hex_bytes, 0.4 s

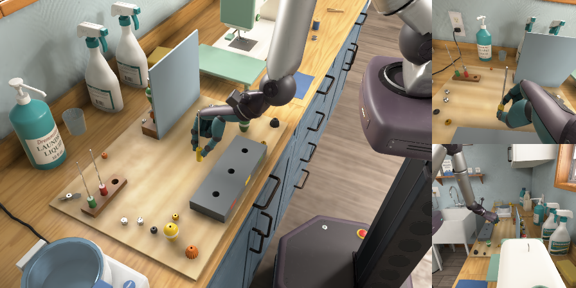R -33 632 632, -34 87 -36, -73 0 68, 3, tips 15 35 125, 16 61 126, 7 45 64, -10 42 58, -22 41 52. Base. Camera 1608, 0 70 72, 100 0 0

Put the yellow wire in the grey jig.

5E55CC6F5800800800FFF800800800800800800800800800800800800800800800800800800
